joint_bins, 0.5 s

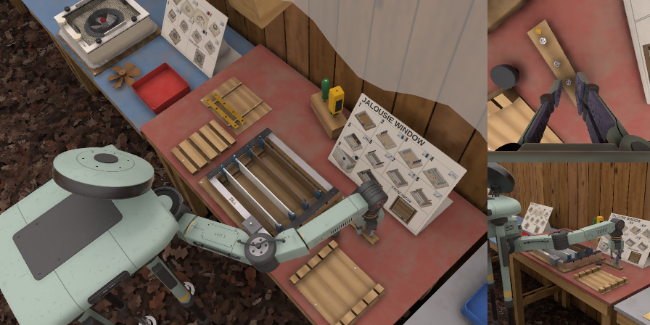R joints 72 102 -87 61 -81 98 -71, 711 -424 36, 0 0 -100, 87 -49 0, 23. Torso joints 585. Base. Camera 140 -767 1520, 25 47 -85, 77 -63 -12

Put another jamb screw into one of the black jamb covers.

128 128 128 128 128 128 128 0 128 128 128 128
